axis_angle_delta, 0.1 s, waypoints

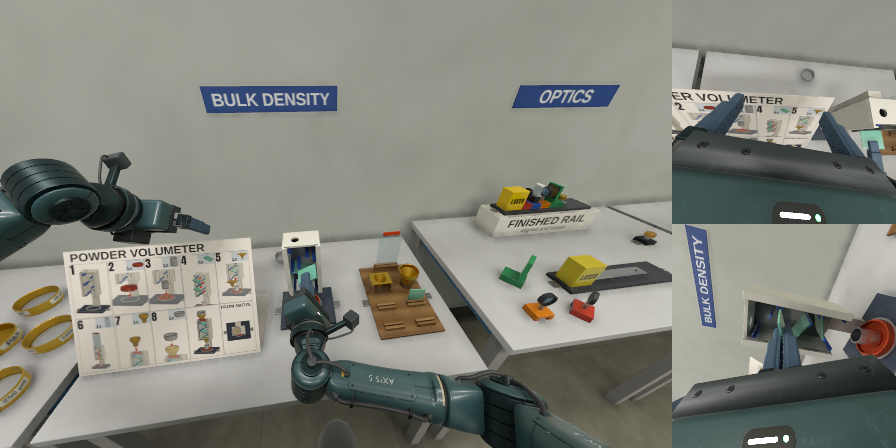R 496 72 206, 99 14 0, 6 -42 -90, 1. L 507 336 344, 70 0 -72, -2 -100 -1, 106. Base. Camera 118 0 606, 84 0 -54, 0 -100 0

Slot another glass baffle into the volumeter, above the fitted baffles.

right position: 0.8 0.2 0.0; rotation: 0.02 0.99 -0.16 0.9; gripper: 0.0
left position: 0.0 0.0 0.0; rotation: 0.95 -0.07 0.31 0.2
base: 0.0 0.0 0.0
